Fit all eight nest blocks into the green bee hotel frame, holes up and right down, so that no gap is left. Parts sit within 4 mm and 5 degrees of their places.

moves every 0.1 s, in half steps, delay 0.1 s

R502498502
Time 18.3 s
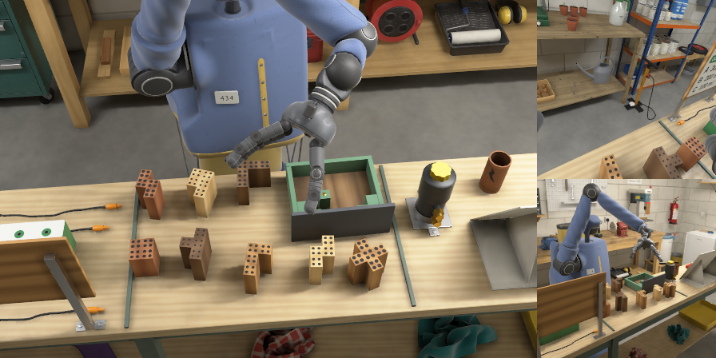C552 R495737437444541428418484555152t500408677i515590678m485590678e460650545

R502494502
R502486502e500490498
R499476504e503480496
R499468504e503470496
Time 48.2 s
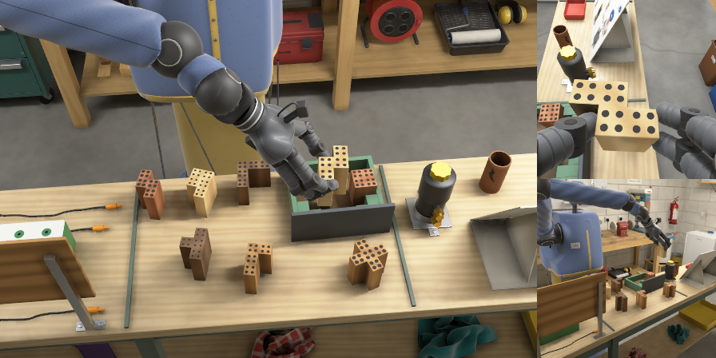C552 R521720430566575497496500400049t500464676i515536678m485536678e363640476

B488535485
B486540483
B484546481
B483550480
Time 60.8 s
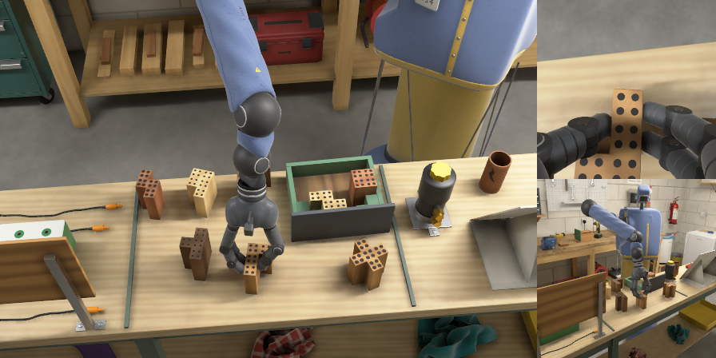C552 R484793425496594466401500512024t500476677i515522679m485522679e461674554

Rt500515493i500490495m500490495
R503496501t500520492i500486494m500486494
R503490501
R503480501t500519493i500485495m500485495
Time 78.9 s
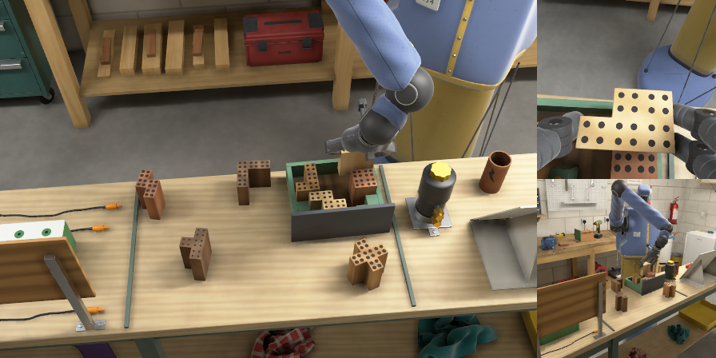C552 R546779493495584553600500508077t500450676i515549678m485549678e509643531

R504542502
R504544502
R504536502
R504524502
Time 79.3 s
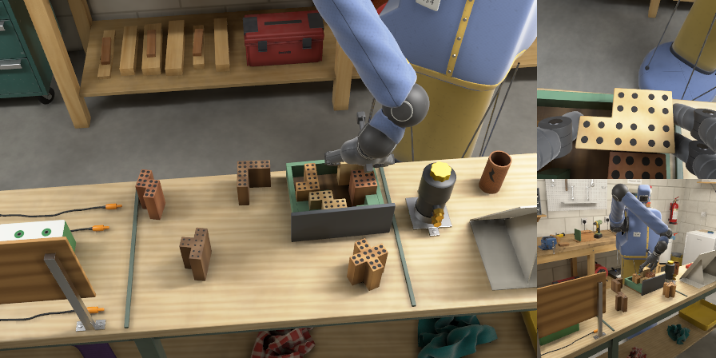C552 R547789493495584553600500509077t500449676i515549678m485549678e507650527

R504510502
hold
hold
Rt500517498i500486499m500487499
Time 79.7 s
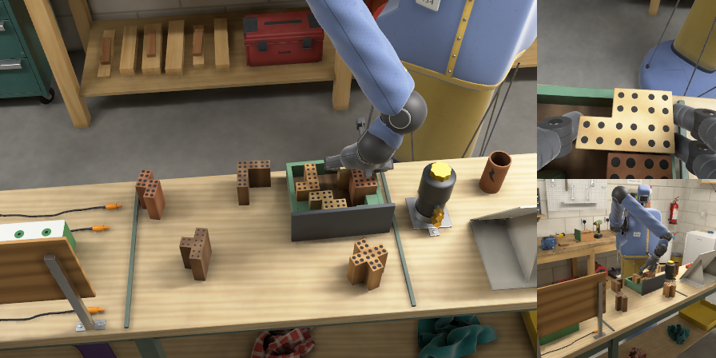C552 R547792493495585553600500509079t500448677i515550678m485550678e506651527

Rt500506500i500495500m500496500
Rt500499500i500501500m500501500
Rt500498500i500502500m500502500
Rt500497500i500503500m500503500
Rt500496500i500504500m500504500
Rt500496500i500505500m500504500
hold
Rt500499500i500502500m500502500
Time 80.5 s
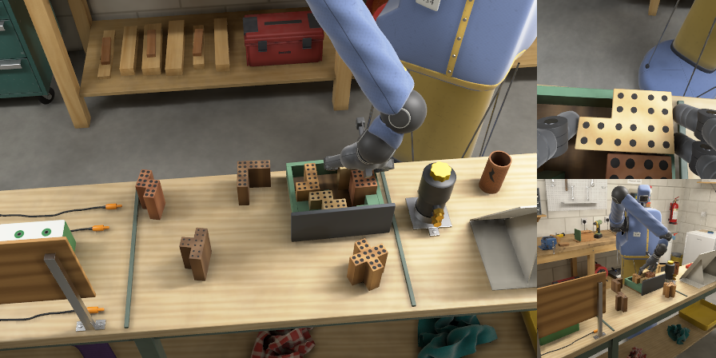C552 R547792493495585553600500509088t500443677i515554678m485554678e506651527

hold
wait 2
R503474501
R501450502500496500500
R492434503498482501500e538442521
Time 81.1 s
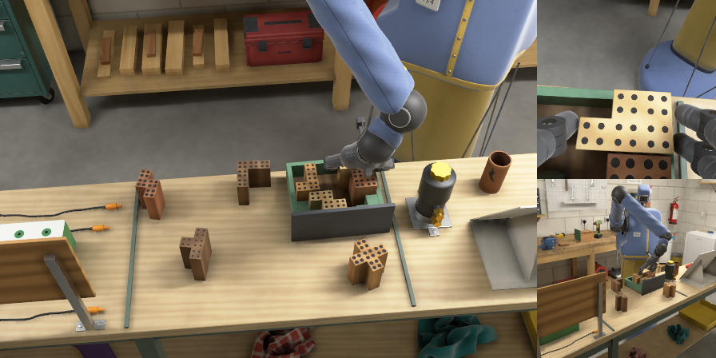C552 R546788493495585553600500509090t500443677i515555678m485555678e507647529

R482436502497466499500t500496500i500504500m500504500e558432519
R472458501497454499500t500495500i500506500m500506500e560442515
R466484503496446501500t500495500i500505500e556456509
R463496503496442501500
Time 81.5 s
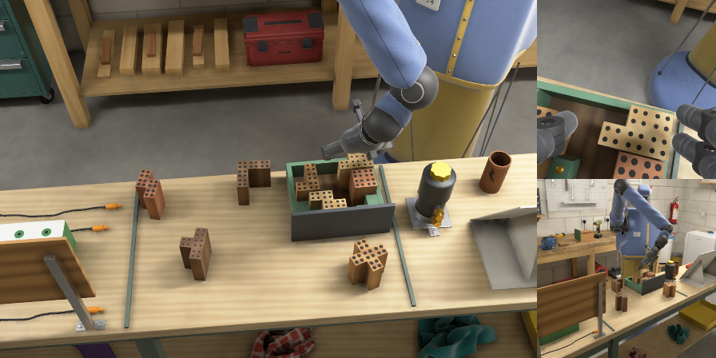C552 R541778493482586548593500536097t500439677i515559678m485559678e518634534

R462498504497440499500
R463496505497440499500e489488517
R466496506496442498500e471492521
R461498506496442498500
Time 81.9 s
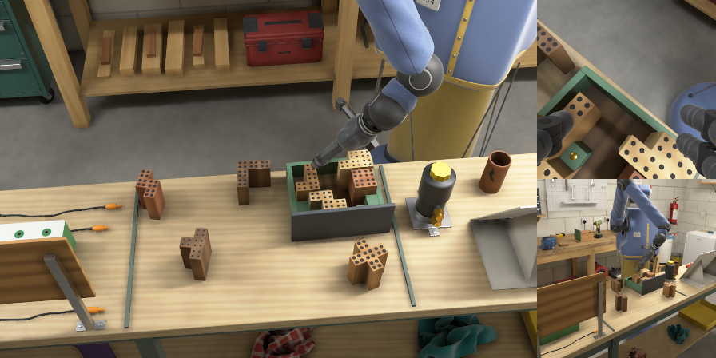C552 R532778494465587533568500573100t500438677i515561678m485561678e518629538

R463496505496442498500e466490532
R466494506496444498500e442502536
R463496505498444497500e445498541
R460498505498442497500e431506545
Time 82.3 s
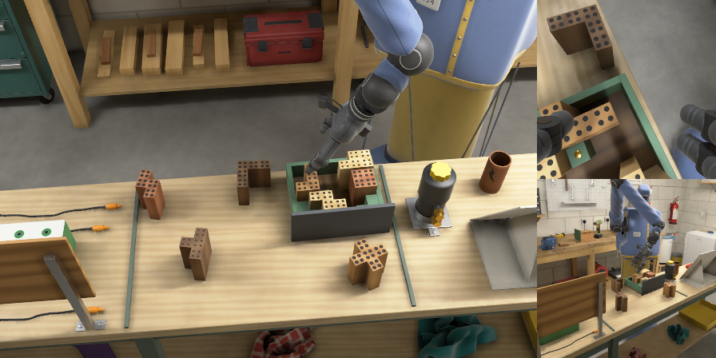C552 R522778494456589514530500595100t500438677i515561678m485561678e509626547

R461496506499442498500e413518553
R461496506499444498500
R460496505499444496500
R460494505501442497500
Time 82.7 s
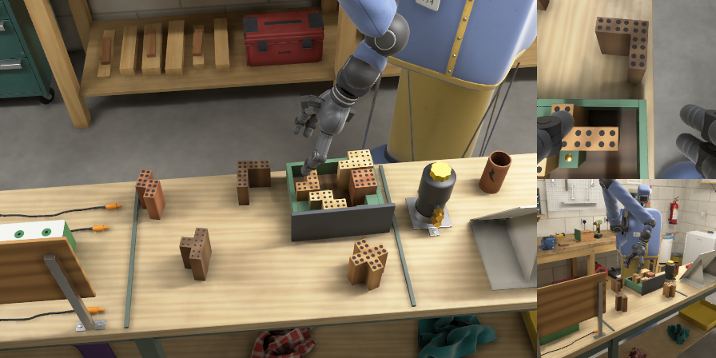C552 R513778495457590494486500599100t500438677i515561678m485561678e491628561

R458496506501442497500
R460496505501442497500e418518590
R458496506501442497500e418524597
R458496506501444497500e416536601
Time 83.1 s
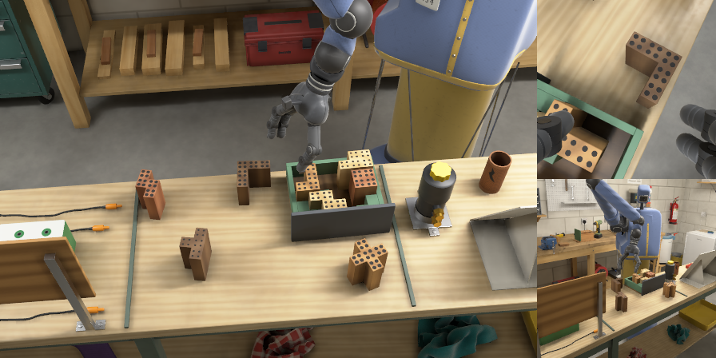C552 R504777495467592478444500583100t500438677i515561678m485561678e475631580

R457496504501444497500e416544605
R457496504503442498500
R457496504503442498500
R456496502502442499500
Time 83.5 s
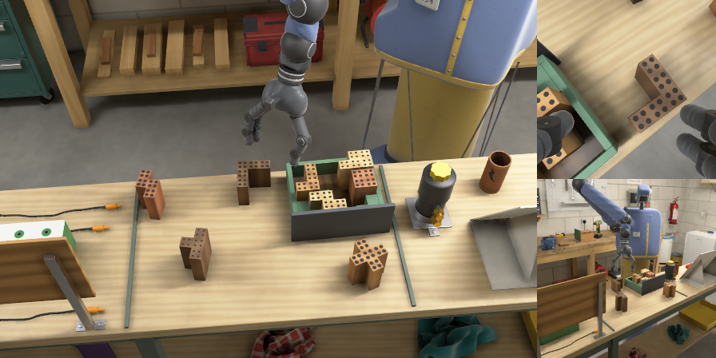C552 R494777496481593468414500551100t500438677i515561678m485561678e458641602

R456498502503442501500
R458504501503442501500e440578573
R462512501504446499500e431608562
R475530502503466501500e443604533
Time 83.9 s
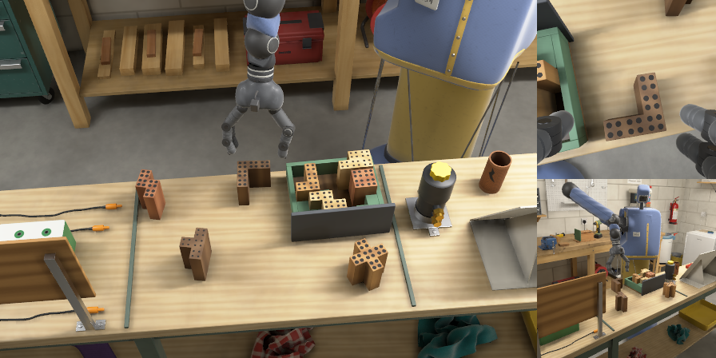C552 R485778496497594465400500509100t500438677i515561678m485561678e445657618

R491540501501486502500e461578509
R503524501
hold
R504496502
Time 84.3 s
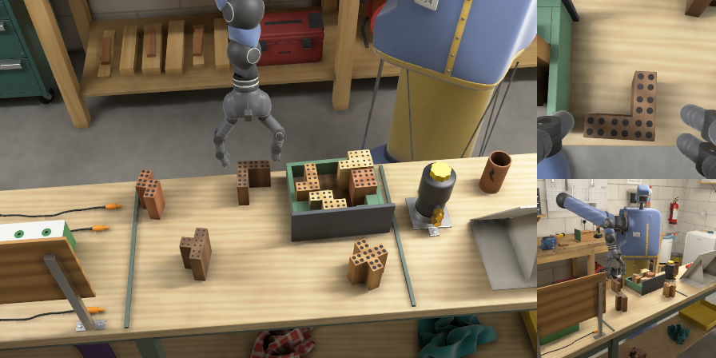C552 R482785496501594466400500498100t500438677i515561678m485561678e441667618

hold
R503502501
R509518499e484534498
R513534498t500504500i500496500m500496500e477556494
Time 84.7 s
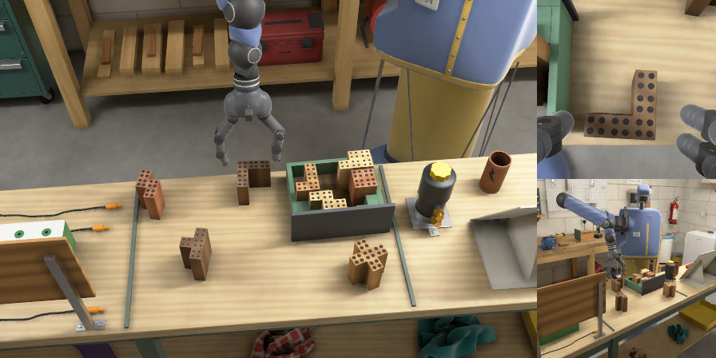C552 R483785496501594466400500498100t500438677i515561678m485561678e440669618

R512542500497498499500t500506500i500497500m500497500e476566497
R506540501t500503500i500497500m500497500e479562502
R502522503500500500500t500504500i500498500m500498500e487540502
Rt500499500i500499500m500499500
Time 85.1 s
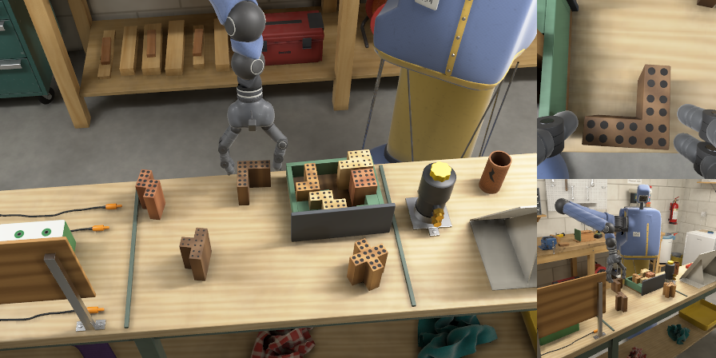C552 R484795496501594466400500497093t500442677i515558678m485558678e436680616

R504496499t500501500i500497500m500497500
Ri500497500m500496500
Rt500509500i500488500m500488500
Rt500511500i500489500m500489500
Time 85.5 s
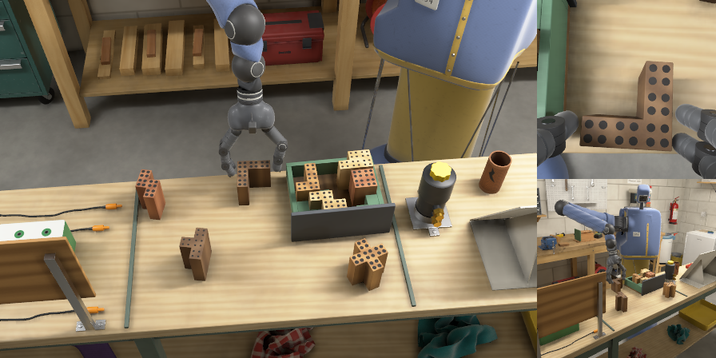C552 R484795496501594466400500497089t500443677i515555678m485555678e436680616

Rt500510500i500495500m500495500
Rt500503500i500498500m500498500
Rt500512498i500491499m500491499
Rt500520497i500484498m500484498
Rt500522497i500482498m500482498
R503496501t500523496i500480497m500480497
R503490501
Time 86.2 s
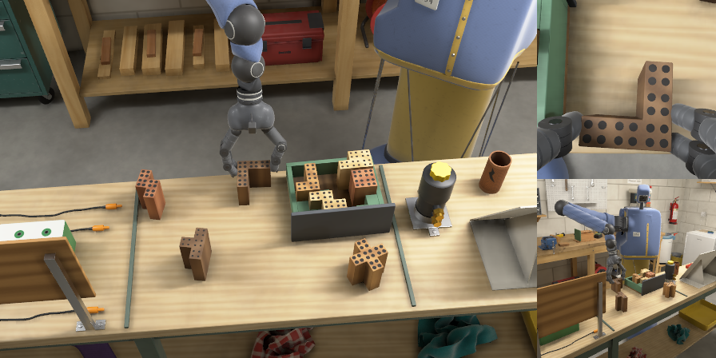C552 R484795496501594466400500497077t500449676i515549678m485549678e436680616

R503482501
R503470501i500481498m500481498
R503464501
R503474501
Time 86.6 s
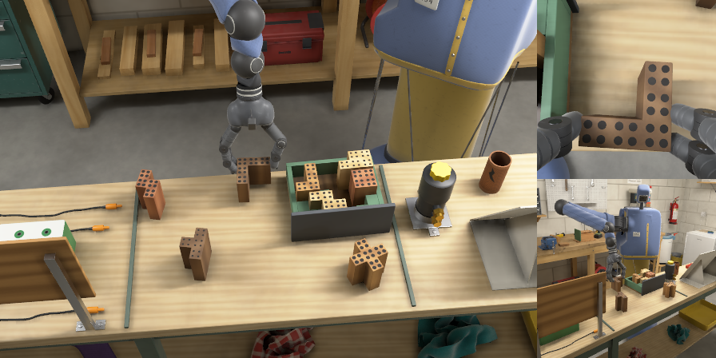C552 R484790496501594466400500497077t500449676i515549678m485549678e436678618

R503488501
hold
hold
R506470501
R510440501
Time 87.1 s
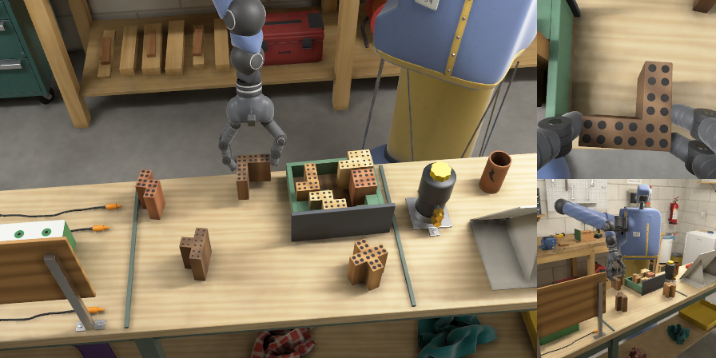C552 R484788496501594466400500498077t500449676i515549678m485549678e437677618

R523410502e513460513
R543394500500498500500e522446507
R575408498501496502500e523444487
R604438498501494502500e525450462
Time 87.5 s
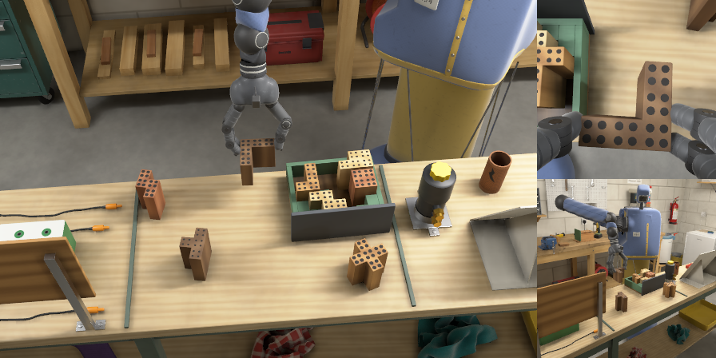C552 R490769496501594465400500497077t500449676i515549678m485549678e441666618

R620466497501492502500e526456445
R617490500500492500500e525468440
R585512502e515486454
R547522503500498500500
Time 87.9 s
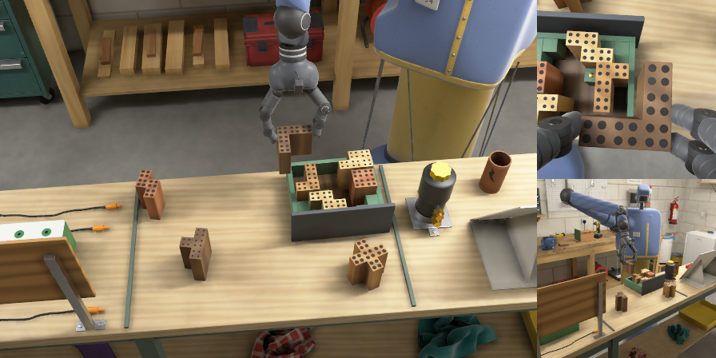C552 R514764496501594466400499492077t500449676i515549678m485549678e447657605

R518516502
hold
R504496502
hold
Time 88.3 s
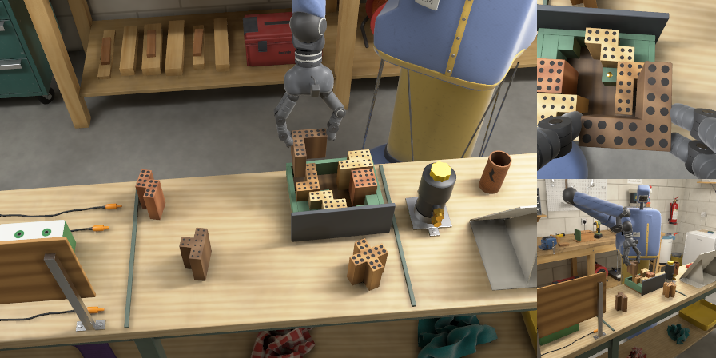C552 R518767496502594466400499491077t500449676i515549678m485549678e448657603

hold
hold
R502504499499498498500
R502512499499496498500
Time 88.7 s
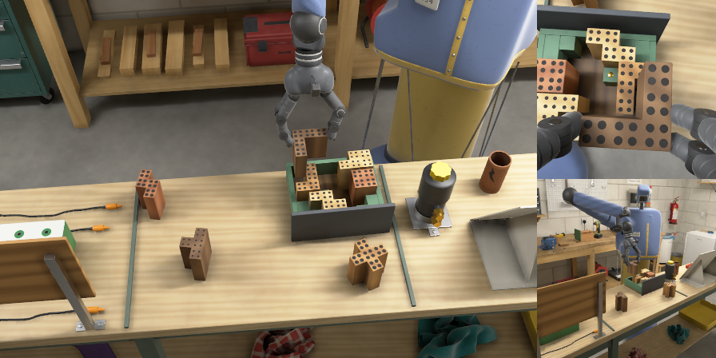C552 R518767496502594466400499491077t500449676i515549678m485549678e447658603

R503522501
R506530501
R506538501
R504546499
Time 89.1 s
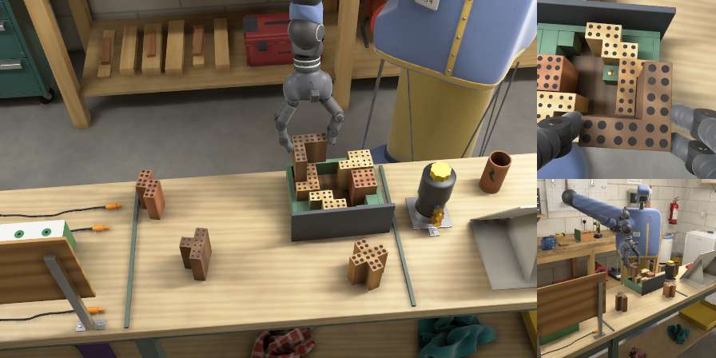C552 R518773496503594466401500490077t500449676i515549678m485549678e446662601

R504546499e492526484
R504542502e493520490
R502542503
R502546503
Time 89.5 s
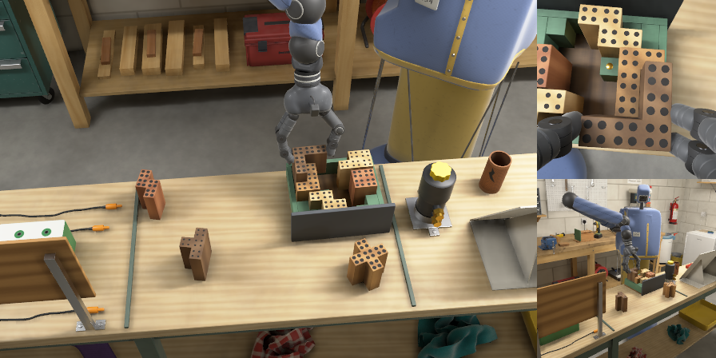C552 R518784495503594466401500490077t500449676i515549678m485549678e444667597

R501540502
R501530502
R502514503
R504500502
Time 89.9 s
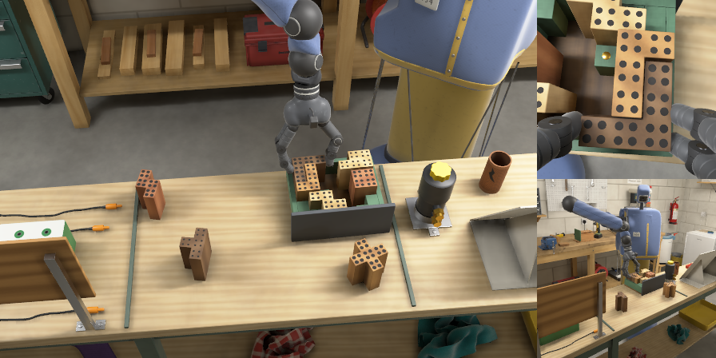C552 R518792496503594466401500489077t500449676i515549678m485549678e443672595

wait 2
Rt500517498i500486499m500486499
Rt500506500i500495500m500495500
Rt500499500i500501500m500501500
Rt500498500i500502500m500502500
Rt500497500i500503500m500503500
Rt500496500i500504500m500504500
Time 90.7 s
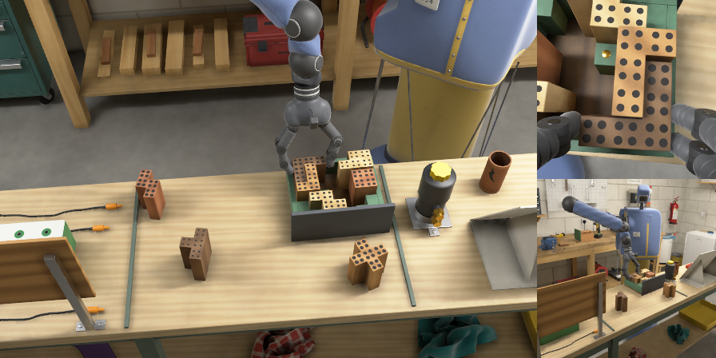C552 R518792496503594465401500489082t500446677i515551678m485551678e443672595

R503498501t500496500i500505500m500505500
R503498501i500503500
Rt500499500m500502500
hold
hold
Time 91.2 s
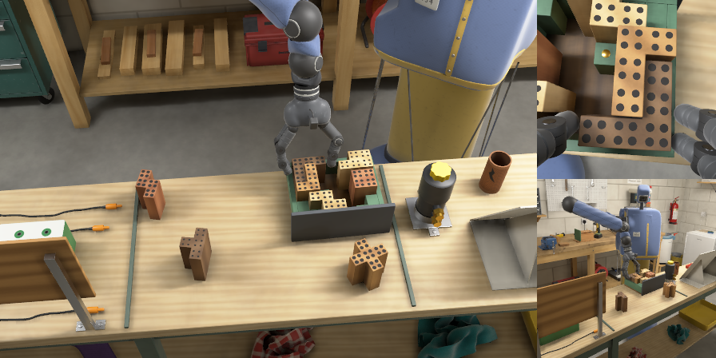C552 R518793496503594465401500489090t500443677i515555678m485555678e443672595

R503474501
R497450499
R474430498497502499500e498476552
R446426495496506501500t500504500i500496500m500496500
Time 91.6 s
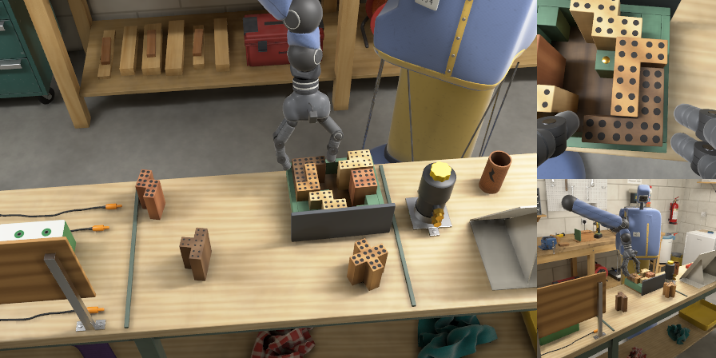C552 R515784495503593465400500490090t500443677i515555678m485555678e443668601

R418446492491508501500t500505500i500495500m500495500
R396476487488508500500t500505500
R386494487487508499500t500505500i500495500m500495500e472550588
R386498487488508500500t500501500i500499500m500499500e476546583
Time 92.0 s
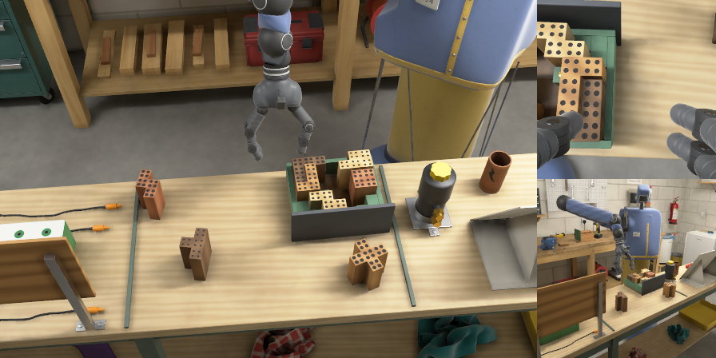C552 R497776493502591458400500495081t500448677i515551678m485551678e439671614

R387498488487510502500t500506500i500495500m500495500e480548575
R387498488487510502500t500502500i500498500m500497500
R388498490488510503500t500506500i500496500m500495500
R385498489488510503500t500499500i500500499m500499500
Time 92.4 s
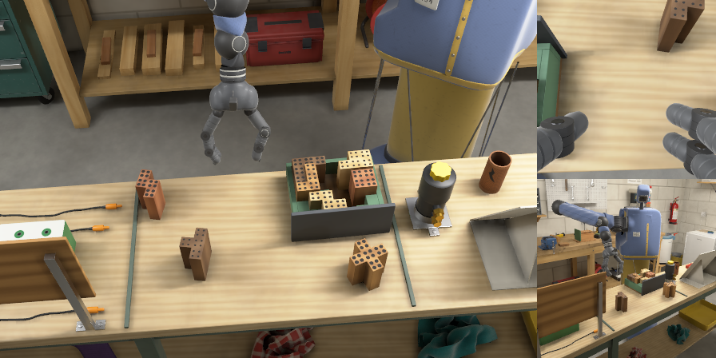C552 R468776489499586449400500503072t500452677i515547678m485547678e434683633

R386496486487510502500t500499500e492538550
R384496488487510502500i500501500m500501500e495532547
R386496487487510502500
R390498489488510503500
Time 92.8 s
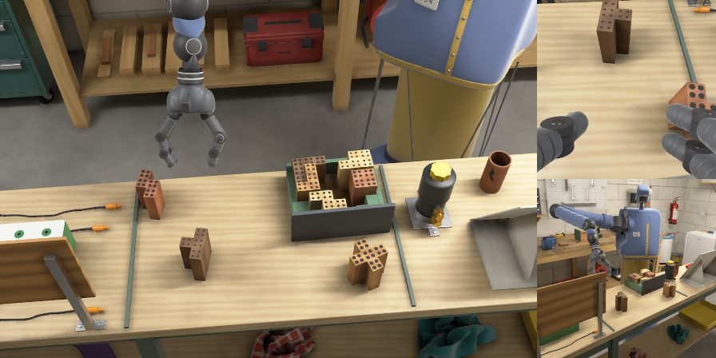C552 R445776486496582443400501508072t500451677i515547678m485546678e433689641

R392500489488510503500
R400500489488508503500
R432512492491506504500e498516511
R463520495e498512504
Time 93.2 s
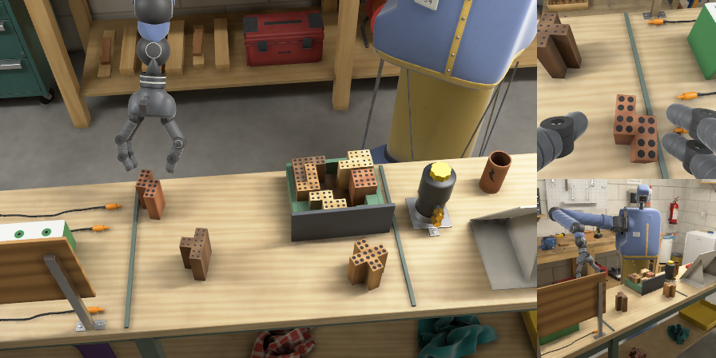C552 R420778483491577436401500515073t500451677i515547678m485547678e432695646

R491512497497502502500
hold
hold
hold
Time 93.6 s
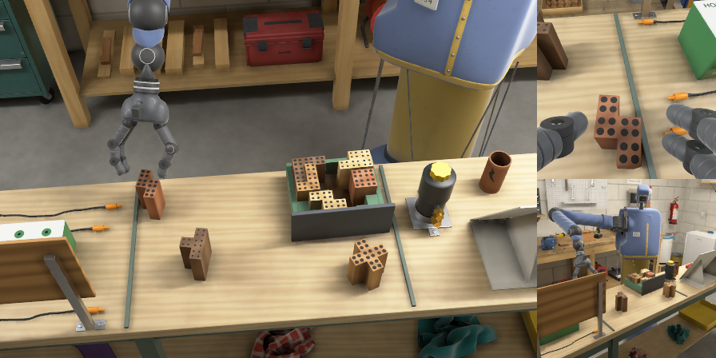C552 R419780483490576435401500515073t500451677i515547678m485547678e432697646

hold
R503498501
R506506498
R512520492
R513534491500498500500
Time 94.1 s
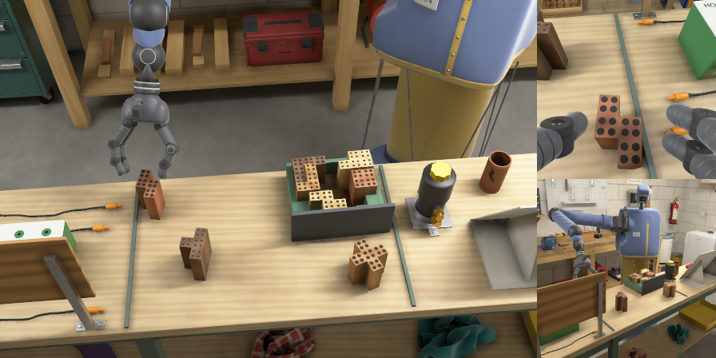C552 R419781483490576435401500515073t500451677i515547678m485547678e432697646

R508540495
R504540499t500502500i500499500m500499500
R504534502t500508499i500494499m500494499
R504522502t500502500i500498500m500498500
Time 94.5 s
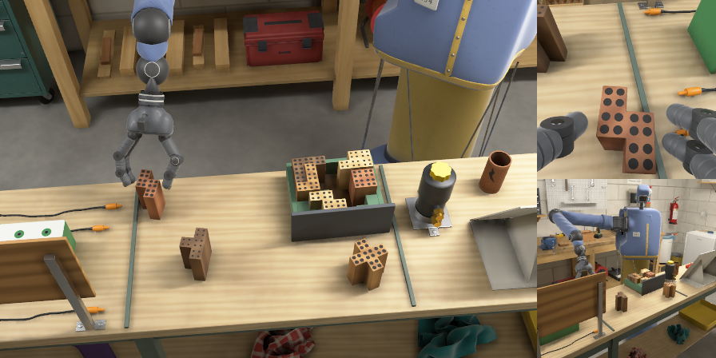C552 R421791481491576435401500515072t500452677i515547678m485546678e431700643

R504508502t500509499i500493499m500492499
Rt500499500i500499500m500500501
hold
Rt500506501i500494501m500494501
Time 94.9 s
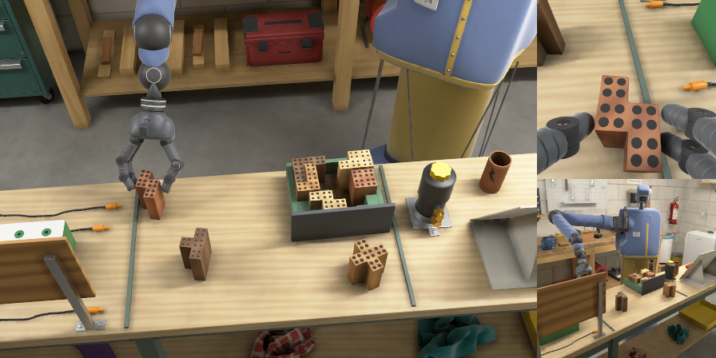C552 R421793481490576435401500515061t500458676i515542677m485541678e431701643

Rt500501501i500500501m500499500
Rt500506500i500496500m500495499
Rt500503500i500497500m500496500
Rt500505500i500495500m500494500
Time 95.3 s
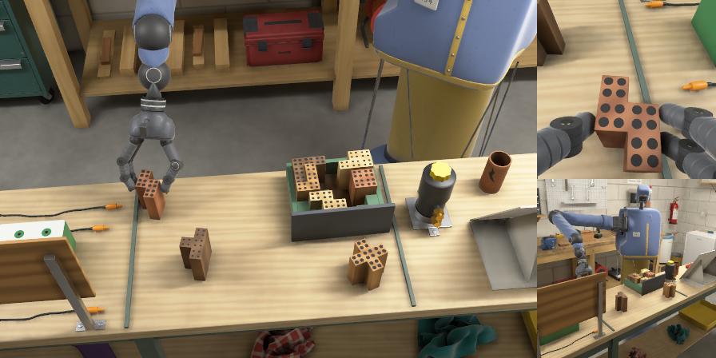C552 R421793481491576435401500515055t500461677i515539678m485538678e431701643

Rt500501500i500495500m500499500
Rt500503499i500498499m500497499
Rt500512497i500493498m500492498
Rt500520495i500487497m500485497
Rt500523493i500484496m500482496
R503492501
R503486501t500522493i500483496m500482495
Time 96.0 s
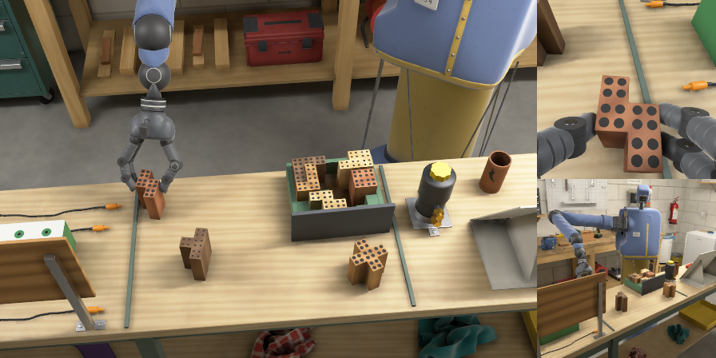C552 R421793481491576435401500515049t500465676i515536678m485536678e431701643

R503474501e502490499
R503464501
R503466501
hold
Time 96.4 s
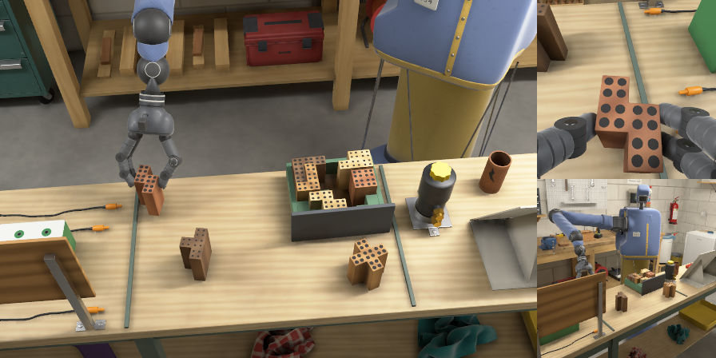C552 R421788481490575435401500515049t500465676i515536678m485536678e432699644

hold
hold
hold
R508472502500502500500
